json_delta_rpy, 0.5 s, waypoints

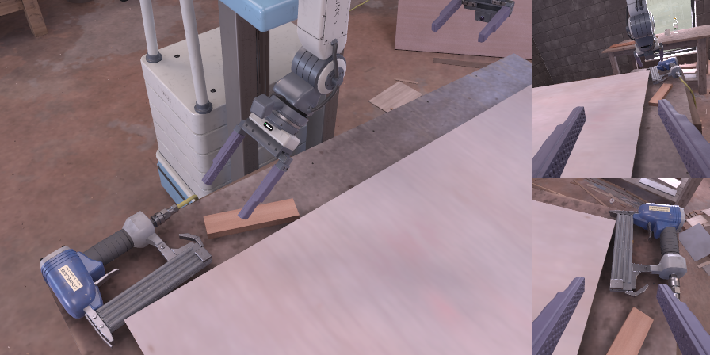R 563 -478 141, 3 -74 -67, -99 -12 8, 80. L 550 50 242, 26 -96 -12, -96 -24 -15, 80. Camera 1062 -754 782, -56 39 -73, 58 81 -1

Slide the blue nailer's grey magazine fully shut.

{"done": true}
